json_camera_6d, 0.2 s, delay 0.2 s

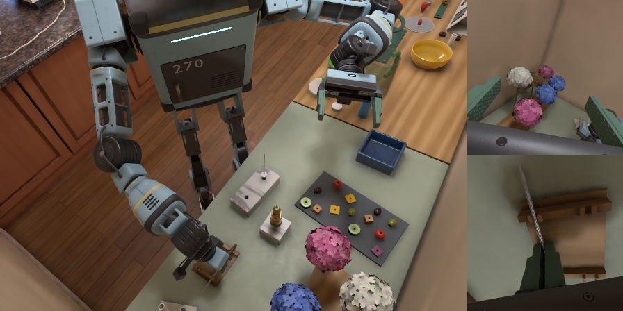R -35 312 953, 33 55 77, -78 -30 55, 3. L 254 -83 735, -19 84 -52, -98 -16 9, 110. Base. Camera 972, -7 -59 -80
{"right": {"position": [-0.035, 0.312, 0.953], "rotation": [-0.528, 0.781, -0.334, -0.783, -0.296, 0.546], "gripper": 0.003}, "left": {"position": [0.254, -0.083, 0.735], "rotation": [0.003, -0.527, -0.850, -0.983, -0.159, 0.095], "gripper": 0.110}, "base": [0.000, 0.000, 0.000]}

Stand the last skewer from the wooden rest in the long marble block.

{"right": {"position": [-0.036, 0.301, 0.939], "rotation": [-0.517, 0.784, -0.345, -0.788, -0.278, 0.548], "gripper": 0.000}, "left": {"position": [0.254, -0.084, 0.735], "rotation": [0.003, -0.527, -0.850, -0.983, -0.159, 0.095], "gripper": 0.110}, "base": [0.000, 0.000, 0.000]}
